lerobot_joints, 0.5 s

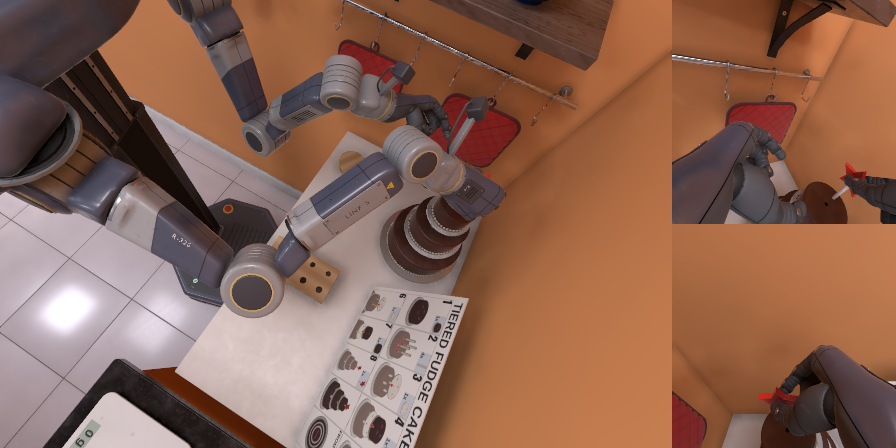R joints 7 72 -54 67 27 -64 91, 711 32 362, 34 62 -71, 88 -47 1, 0, tips 15 38 124, 16 57 125, 6 45 63, -10 43 56, -22 42 50. L joints -32 39 11 102 -40 -82 88, 612 100 368, 75 -35 -56, -42 -91 0, 35, tips 15 -12 125, 15 -82 125, 6 -43 74, -10 -40 66, -21 -39 59. Torso joints 636. Base. Camera 461 -346 851, -1 40 -92, 96 25 10
{"right_j1.pos": 7.1, "right_j2.pos": 71.9, "right_j3.pos": -54.2, "right_j4.pos": 66.7, "right_j5.pos": 27.5, "right_j6.pos": -64.4, "right_j7.pos": 91.3, "right_grip.pos": 0, "right_thumb_x.pos": 15.2, "right_thumb_y.pos": 38.4, "right_thumb_z.pos": 124.3, "right_index_x.pos": 15.9, "right_index_y.pos": 57.0, "right_index_z.pos": 125.1, "right_middle_x.pos": 6.5, "right_middle_y.pos": 44.9, "right_middle_z.pos": 62.7, "right_ring_x.pos": -10.1, "right_ring_y.pos": 43.2, "right_ring_z.pos": 55.6, "right_little_x.pos": -22.0, "right_little_y.pos": 42.1, "right_little_z.pos": 50.4, "left_j1.pos": -32.1, "left_j2.pos": 39.0, "left_j3.pos": 11.3, "left_j4.pos": 102.2, "left_j5.pos": -39.7, "left_j6.pos": -81.8, "left_j7.pos": 88.2, "left_grip.pos": 37, "left_thumb_x.pos": 15.3, "left_thumb_y.pos": -12.1, "left_thumb_z.pos": 124.6, "left_index_x.pos": 15.3, "left_index_y.pos": -81.6, "left_index_z.pos": 125.3, "left_middle_x.pos": 6.3, "left_middle_y.pos": -43.4, "left_middle_z.pos": 73.8, "left_ring_x.pos": -9.9, "left_ring_y.pos": -39.9, "left_ring_z.pos": 65.8, "left_little_x.pos": -21.4, "left_little_y.pos": -39.2, "left_little_z.pos": 59.4, "t1.pos": 635.7, "forward.pos": 0.0, "left.pos": 0.0, "turn_left.pos": 0.0}

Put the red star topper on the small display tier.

{"right_j1.pos": 7.1, "right_j2.pos": 71.8, "right_j3.pos": -53.7, "right_j4.pos": 65.2, "right_j5.pos": 31.2, "right_j6.pos": -64.2, "right_j7.pos": 87.1, "right_grip.pos": 0, "right_thumb_x.pos": 16.0, "right_thumb_y.pos": 46.3, "right_thumb_z.pos": 121.9, "right_index_x.pos": 17.0, "right_index_y.pos": 49.9, "right_index_z.pos": 122.7, "right_middle_x.pos": 6.4, "right_middle_y.pos": 45.0, "right_middle_z.pos": 62.6, "right_ring_x.pos": -10.4, "right_ring_y.pos": 42.6, "right_ring_z.pos": 55.7, "right_little_x.pos": -21.5, "right_little_y.pos": 41.6, "right_little_z.pos": 50.8, "left_j1.pos": -32.1, "left_j2.pos": 39.0, "left_j3.pos": 11.3, "left_j4.pos": 102.2, "left_j5.pos": -39.7, "left_j6.pos": -81.8, "left_j7.pos": 88.2, "left_grip.pos": 37, "left_thumb_x.pos": 15.3, "left_thumb_y.pos": -12.0, "left_thumb_z.pos": 124.6, "left_index_x.pos": 15.4, "left_index_y.pos": -81.5, "left_index_z.pos": 125.3, "left_middle_x.pos": 6.3, "left_middle_y.pos": -43.4, "left_middle_z.pos": 74.6, "left_ring_x.pos": -9.9, "left_ring_y.pos": -39.9, "left_ring_z.pos": 65.6, "left_little_x.pos": -21.1, "left_little_y.pos": -39.2, "left_little_z.pos": 59.4, "t1.pos": 635.7, "forward.pos": 0.0, "left.pos": 0.0, "turn_left.pos": 0.0}
